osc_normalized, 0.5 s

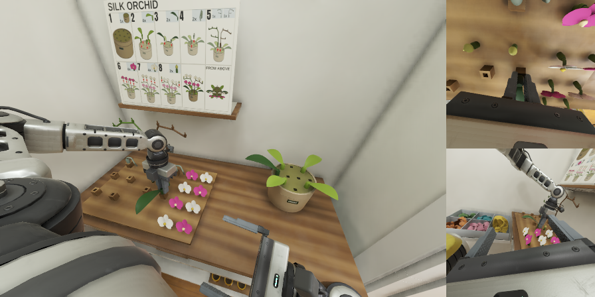R 202 125 180, -24 97 2, 89 21 42, 110. L 280 453 54, -14 -1 -99, 19 -98 -1, 15. Base. Head 35 36. Camera 111 50 519, 66 47 -59, 58 -82 0

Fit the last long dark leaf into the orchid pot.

[0.000, 0.000, 0.000, 0.000, 0.000, 0.000, -1.00, -0.003, -0.011, 0.154, -0.001, 0.001, 0.006, 1.00, 0.000, 0.000, 0.000, 0.000, 0.000]
